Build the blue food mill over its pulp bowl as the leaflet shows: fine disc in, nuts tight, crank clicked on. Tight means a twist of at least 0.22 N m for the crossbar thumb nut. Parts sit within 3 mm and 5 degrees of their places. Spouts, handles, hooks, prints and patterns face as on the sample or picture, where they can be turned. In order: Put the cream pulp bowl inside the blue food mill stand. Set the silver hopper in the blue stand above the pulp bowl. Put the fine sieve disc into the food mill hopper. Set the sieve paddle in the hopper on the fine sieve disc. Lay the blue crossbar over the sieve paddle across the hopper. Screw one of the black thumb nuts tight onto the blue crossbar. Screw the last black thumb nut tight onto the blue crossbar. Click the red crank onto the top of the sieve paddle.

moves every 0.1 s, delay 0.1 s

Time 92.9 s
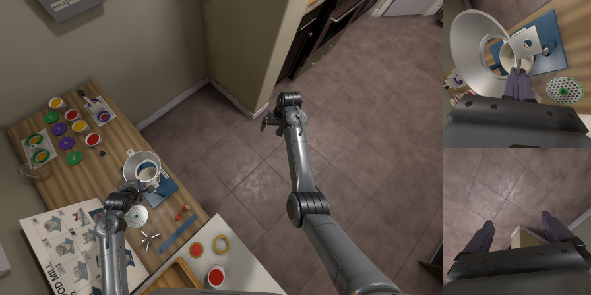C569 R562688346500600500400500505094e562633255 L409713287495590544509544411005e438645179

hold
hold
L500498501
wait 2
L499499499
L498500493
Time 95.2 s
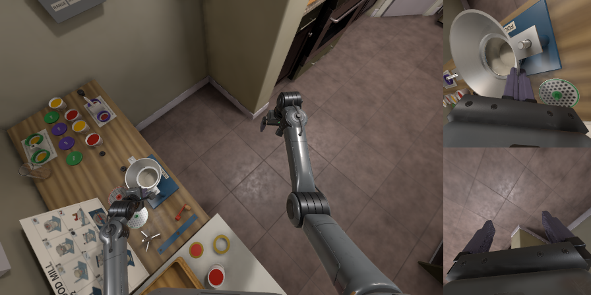C569 R562688346500600500400500505094e562633255 L408723281495590544511544411005e438644177

L500501500500500501530
hold
hold
hold
hold
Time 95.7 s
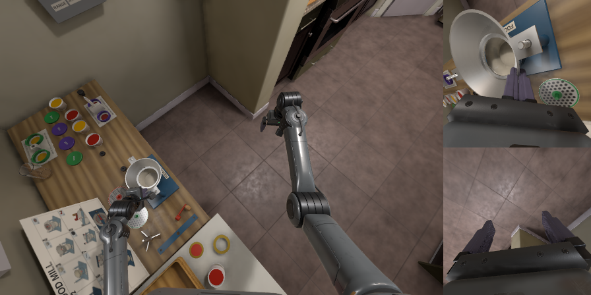C569 R562688346500600500400500505094e562633255 L408723281495590544510544411006e438644177

hold
hold
hold
L500497499
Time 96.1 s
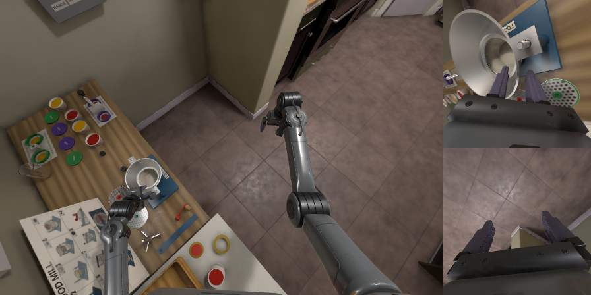C569 R562688346500600500400500505094e562633255 L408724281495590544510544411035e438644177

L498487494499498499500e501497493
L495477488498495497500e505496492
L481477488495489494500
L467485491492481491500
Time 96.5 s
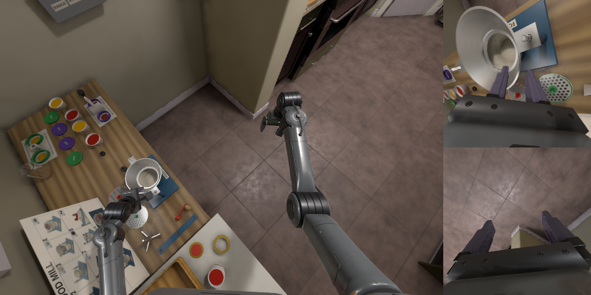C569 R562688346500600500400500505094e562633255 L406717277495591542517542411035e439643175

L453495496489474489500
L446505499487470488500
L444510502487468490500
L446515503486467491500
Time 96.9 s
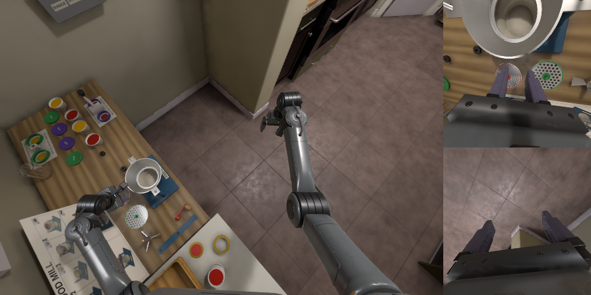C569 R562688346500600500400500505094e562633255 L385716276497597524557522421035e441649194

L450524503486467493500
L456529503487470495500
L470531500490478498500
L484528500494487500500e471494509
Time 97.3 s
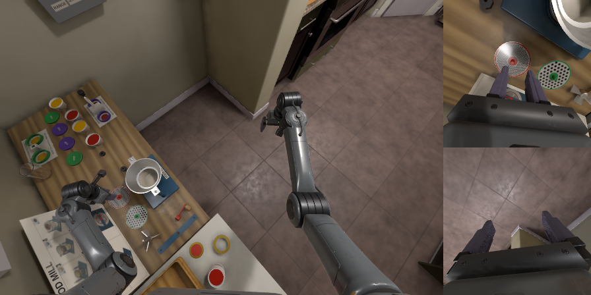C569 R562688346500600500400500505094e562633255 L365727277500600504588502452035e426650212

L494518499497494500500
hold
hold
hold
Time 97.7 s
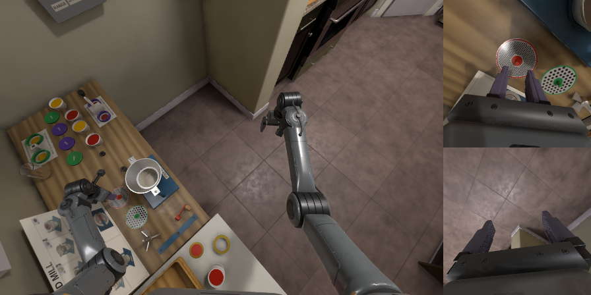C569 R562688346500600500400500505094e562633255 L362733277500600500592500460035e418648215

hold
hold
L500509500
L500518499500501501500
L500523500
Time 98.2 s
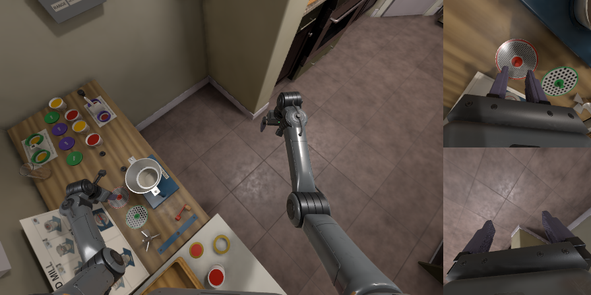C569 R562688346500600500400500505094e562633255 L362736277500600500591500459035e417648215

L500525500
L499524500500500500500
L500522500500501500465
L500517500
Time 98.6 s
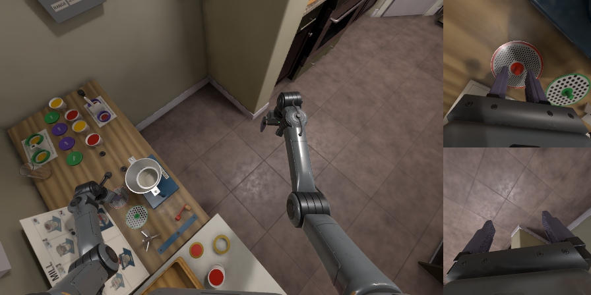C569 R562688346500600500400500505094e562633255 L362747277500600500591500459035e413646218

L500512500
hold
L500501500
hold
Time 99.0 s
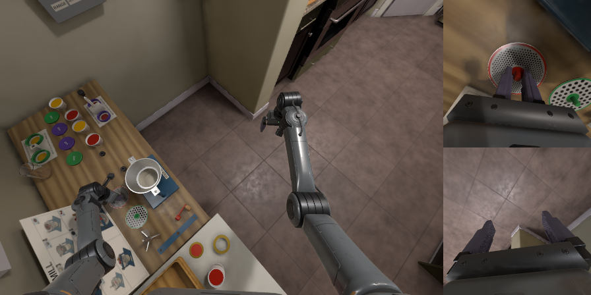C569 R562688346500600500400500505094e562633255 L362751277500600500591500458015e411645221

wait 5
L500501499
hold
hold
L501485500
L501468500500501500500
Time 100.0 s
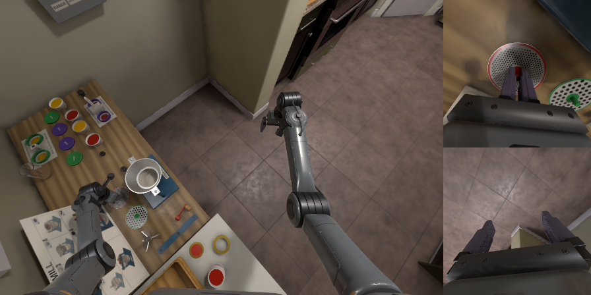C569 R562688346500600500400500505094e562633255 L362751277500600500591500458011e411645221

L500455500500504500500e513506482
L500447500500507500500
L503443502499509499500
L510446505499510499500
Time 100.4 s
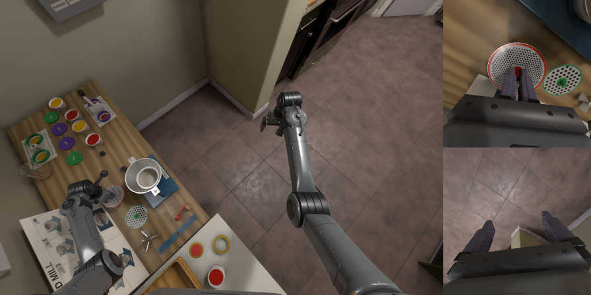C569 R562688346500600500400500505094e562633255 L362732277499600501588501453011e418648214

L521453511500510500500
L532462517500509500500
L542475522499509499500
L547487527499510499500
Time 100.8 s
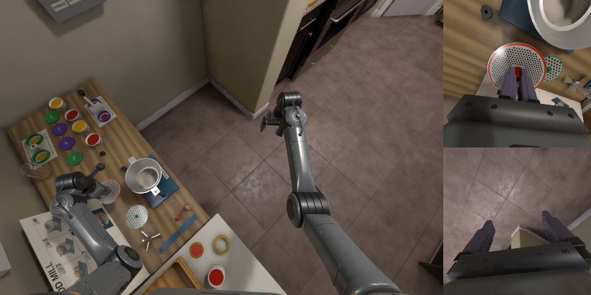C569 R562688346500600500400500505094e562633255 L371712281499600501581501441011e430650217

L550496527500510500500
L549503526500509500500
L547509525500508499500
L542514523501507499500
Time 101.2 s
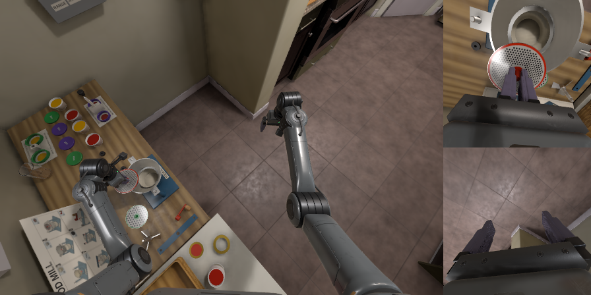C569 R562688346500600500400500505094e562633255 L392709292499600500571500430011e436650217

L528520516501505500500e488499501
L513522507e484499501
L503514502
hold
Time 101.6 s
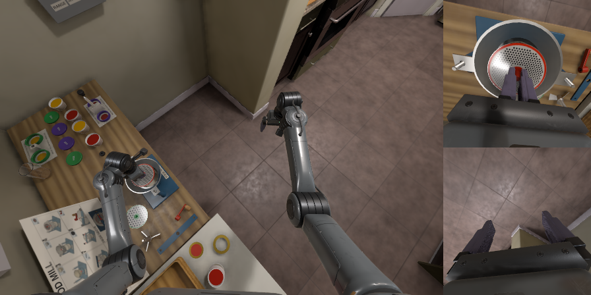C569 R562688346500600500400500505094e562633255 L405717300499600500566500425011e431650217

hold
hold
hold
L500500500
L500505500
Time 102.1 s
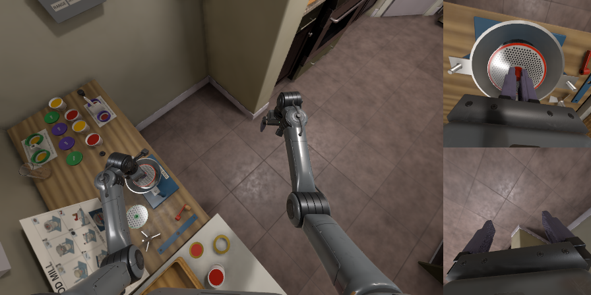C569 R562688346500600500400500505094e562633255 L406718300500600500566500425011e431650217

L499513499
L499517499
L500515500
L500511500
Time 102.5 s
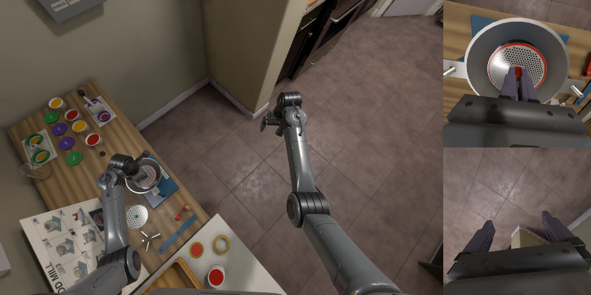C569 R562688346500600500400500505094e562633255 L405723299500600500566500425011e428650217

L500509500
L500509500
L500508501
L499508500
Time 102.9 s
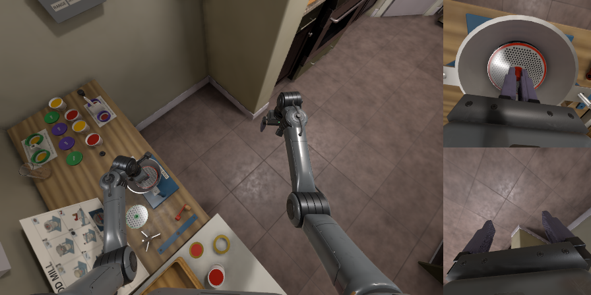C569 R562688346500600500400500505094e562633255 L406728299500600500566500425011e426649217

L500509500
L500507500
L500503500
hold
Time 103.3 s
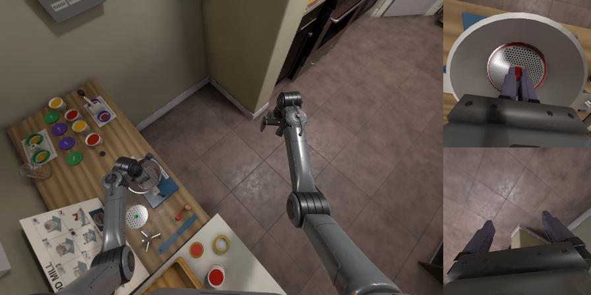C569 R562688346500600500400500505094e562633255 L405731299500600500566500425011e425649217

hold
L500501499500500500523
hold
hold
hold
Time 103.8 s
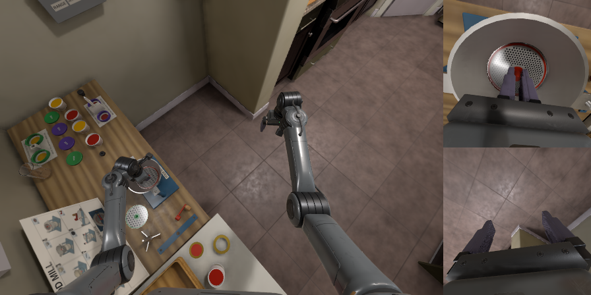C569 R562688346500600500400500505094e562633255 L405731299500600500566500425021e425649217

hold
hold
L500498500
L500486500
L501472501
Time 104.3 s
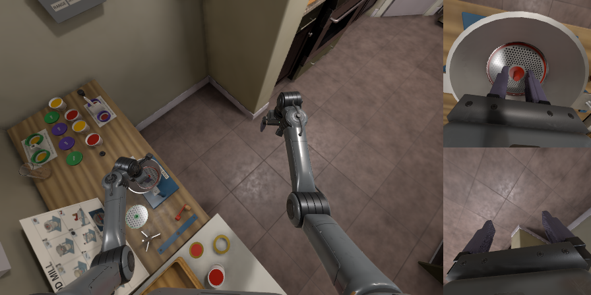C569 R562688346500600500400500505094e562633255 L405731299500600500566500425034e425649217

L501461501
L500456500
L500461500
L500471500
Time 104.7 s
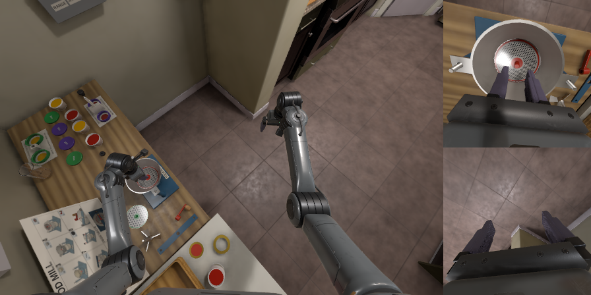C569 R562688346500600500400500505094e562633255 L405715299500600501566501425034e433650217

L500485500
hold
L500500500
hold
B500500501
